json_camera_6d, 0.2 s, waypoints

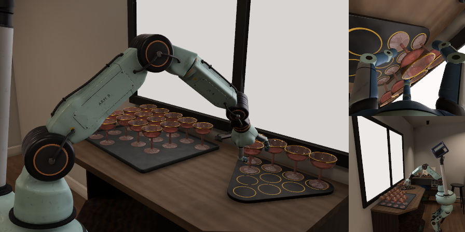R 275 135 1306, 29 65 70, 45 -74 51, 95, tips 0 -32 147, 58 33 147, -58 33 147. Base. Camera 581, 2 -96 -28
{"arm": {"position": [0.275, 0.135, 1.306], "rotation": [-0.846, -0.164, 0.507, 0.446, -0.739, 0.506], "gripper": 0.095, "thumb": [0.000, -0.032, 0.147], "index": [0.058, 0.033, 0.147], "middle": [-0.058, 0.033, 0.147]}, "base": [0.000, 0.000, 0.000]}

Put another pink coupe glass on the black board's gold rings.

{"arm": {"position": [0.273, 0.134, 1.303], "rotation": [-0.846, -0.164, 0.507, 0.446, -0.739, 0.506], "gripper": 0.095, "thumb": [0.000, -0.032, 0.147], "index": [0.058, 0.034, 0.147], "middle": [-0.058, 0.033, 0.147]}, "base": [0.000, 0.000, 0.000]}
